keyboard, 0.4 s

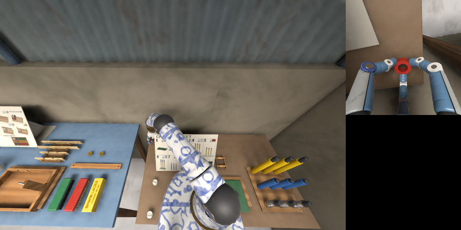R -160 901 507, 0 100 0, -75 0 66, 30, tips 0 -24 146, 19 11 146, -20 12 146. Base. Camera 916, 0 75 66, 100 0 0

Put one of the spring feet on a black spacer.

> d2 r46 s1 x15 thumb 0 -1 1 index 0 0 1
